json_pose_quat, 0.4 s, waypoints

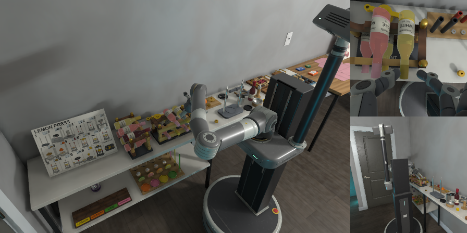R 243 -425 975, -4 -40 -91, -100 0 4, 36, tips 0 -31 176, 30 124 157, 0 29 178, -30 124 157. Base. Camera 911 565 1906, -39 -68 -62, -86 50 -1
{"arm": {"position": [0.243, -0.425, 0.975], "rotation": [0.160, 0.694, -0.690, 0.132], "gripper": 0.036, "thumb": [0.000, -0.031, 0.176], "index": [0.030, 0.124, 0.157], "middle": [0.000, 0.029, 0.178], "ring": [-0.030, 0.124, 0.157]}, "base": [0.000, 0.000, 0.000]}

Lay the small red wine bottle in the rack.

{"arm": {"position": [0.120, -0.404, 1.046], "rotation": [0.102, 0.753, -0.644, 0.086], "gripper": 0.040, "thumb": [0.000, -0.033, 0.176], "middle": [0.000, 0.031, 0.178]}}
